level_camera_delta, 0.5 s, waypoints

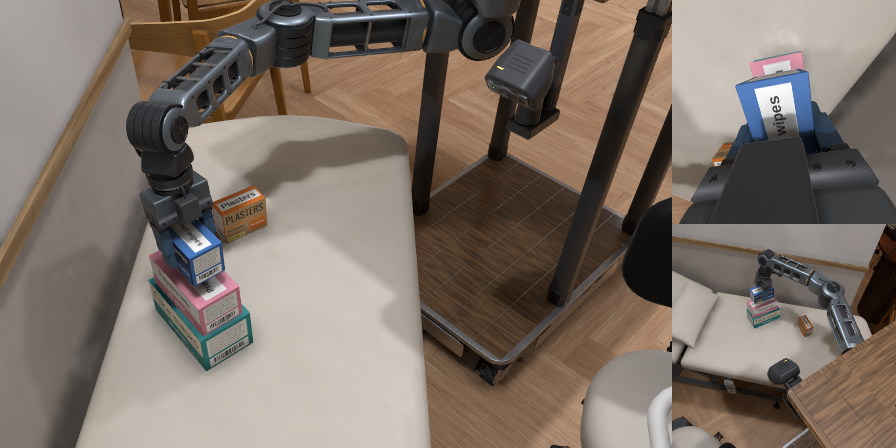R -231 795 793, 10 99 -13, -77 -1 -64, 64. Camera 1004, 1 68 73, 100 -1 0

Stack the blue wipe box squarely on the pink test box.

R500518502500501499497
